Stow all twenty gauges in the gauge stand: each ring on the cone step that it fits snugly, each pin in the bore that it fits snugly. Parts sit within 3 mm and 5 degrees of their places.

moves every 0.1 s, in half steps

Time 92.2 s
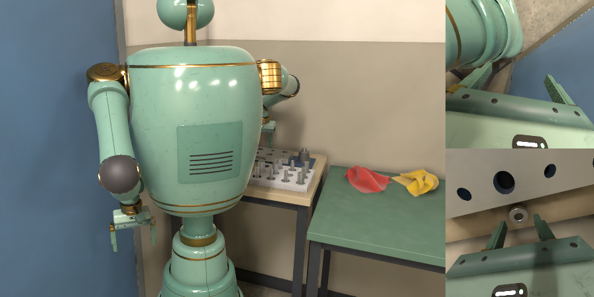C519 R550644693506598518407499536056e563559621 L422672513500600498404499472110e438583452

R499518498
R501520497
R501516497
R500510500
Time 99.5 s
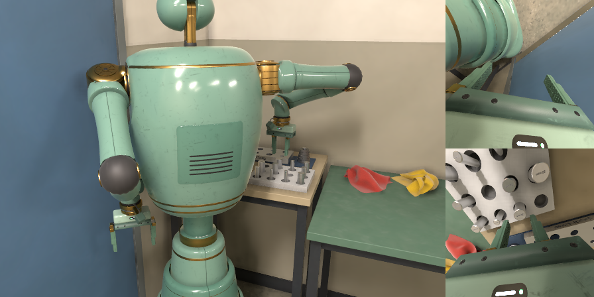C519 R558630619499600501411499546042e606544576 L422672513500600498404499472110e438583451

R491504490496500501500
hold
hold
hold
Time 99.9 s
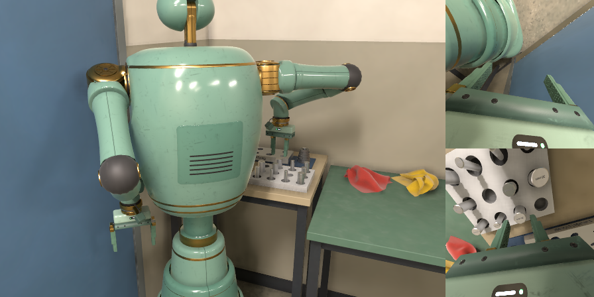C519 R558630618499600500411499546042e606545576 L422672513500600498404499472110e438583451

R500512500
R500526500
R500538500
R501542502
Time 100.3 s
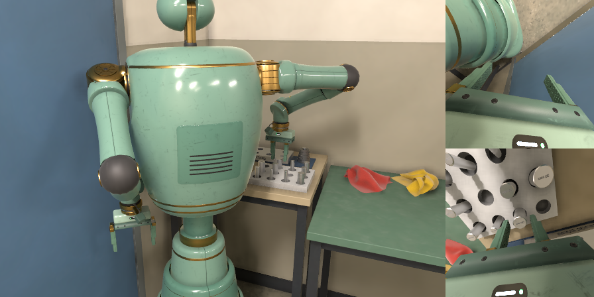C519 R558637618499600500411499546042e605545579 L422672513500600498404499472110e438583451

R501532502
R501518502
R500508500
hold
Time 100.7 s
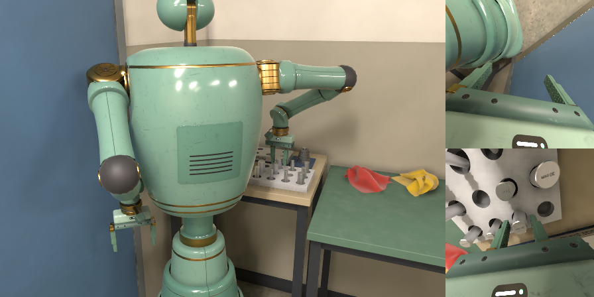C519 R558641619499600500411499546042e604546582 L422672513500600498404499472110e438583451

hold
R500498500500500500460
R500498500500500500460
R500500500500500500465
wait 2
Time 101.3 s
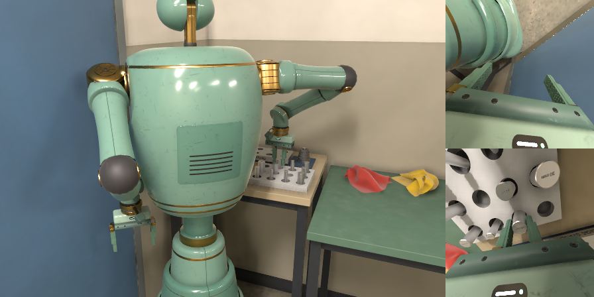C519 R558641619499600500411499546027e604546581 L422672513500600498404499472110e438583451

hold
R500480500
R498462501
R497450503
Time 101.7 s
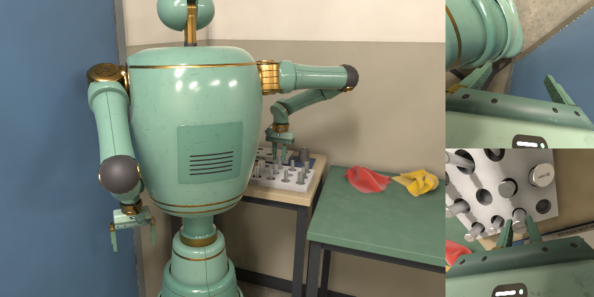C519 R558635619499600500411499546027e605546580 L422672513500600498404499472110e438583451

R495450512
R489454537
R484464562
R479476583
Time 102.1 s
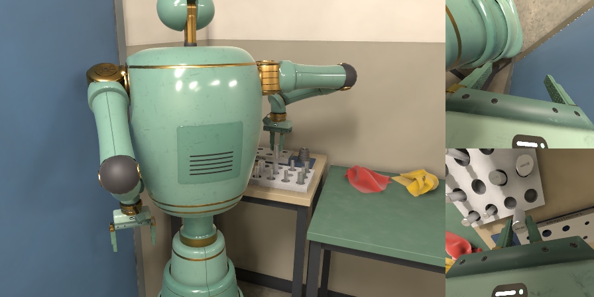C519 R556627628499600499411499546027e604545582 L422672513500600498404499472110e438583451

R473482597e463496575
R473488599e456490578
R476492600e453496570
R477500602e445504570
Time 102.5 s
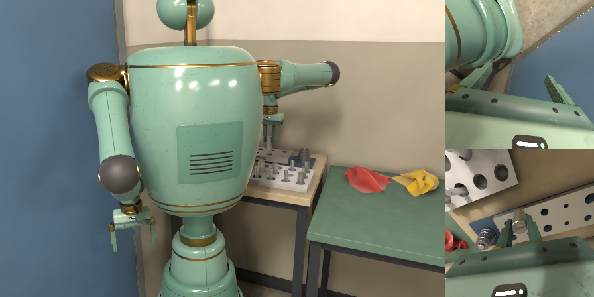C519 R550625650499600499411499546027e594544598 L422672513500600498404499472110e438583451

R475506603e437506571
R474510601e430510569
R475514592e431514558
R482516567e443514544
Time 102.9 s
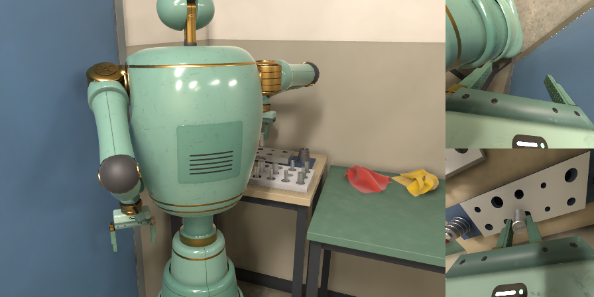C519 R544628671499600499411499546027e579546613 L422672513500600498404499472110e438583451

R490516541
R498518520
R500518506
R502512499
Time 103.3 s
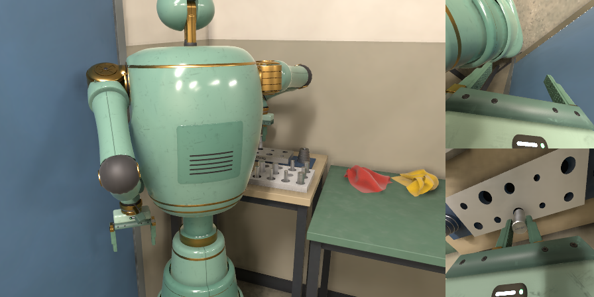C519 R544632675499600500411499546027e573549617 L422672513500600498404499472110e438583451

hold
hold
R499498498
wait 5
R501498497
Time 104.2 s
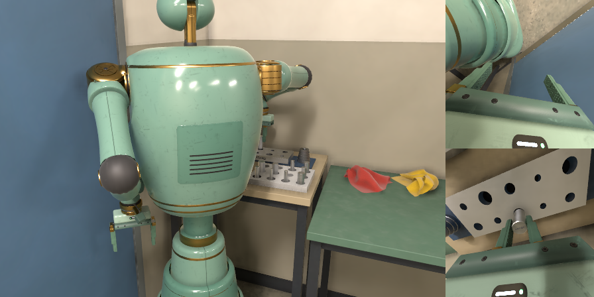C519 R544633675499600500411499546027e573550617 L422672513500600498404499472110e438583452

R503500497
R504502499
R502504499
R500504500
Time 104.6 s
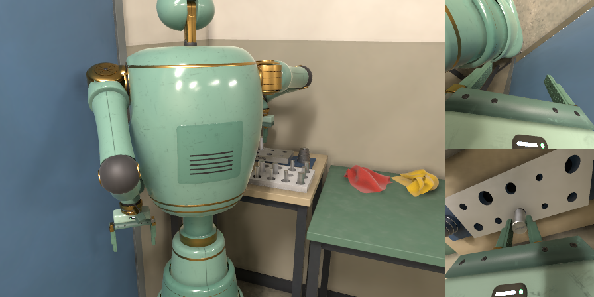C519 R544634675499600500411499546027e573550617 L422672513500600498404499472110e438583452

R500504500
R501506497
R501508497
R501508497
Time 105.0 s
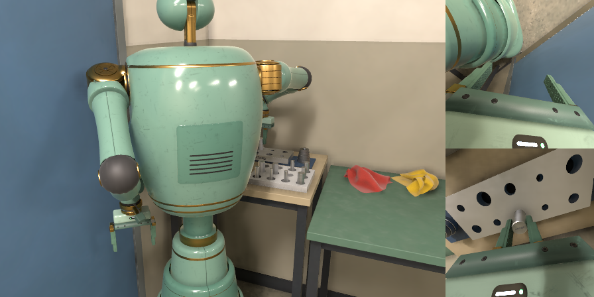C519 R544636675498600500411499546027e573551617 L422672513500600498404499472110e438583451

R502508499
R502508499
R502508499
R501510497
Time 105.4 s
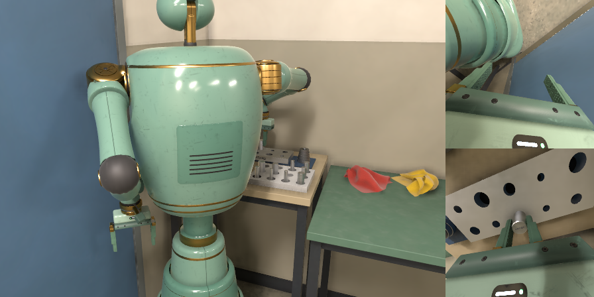C519 R544638675498600500411499546027e572552617 L422672513500600498404499472110e438583451

R501510497
R501508497
hold
R503500497
hold
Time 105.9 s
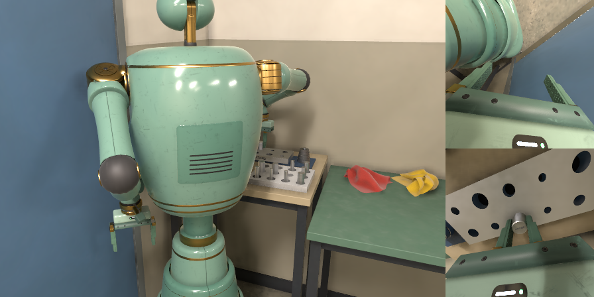C519 R544640675498600500411498546027e572553617 L422672513500600498404499472110e438583452

hold
R500498500500500500500
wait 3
R501498497500500500514
R501498497500500500511
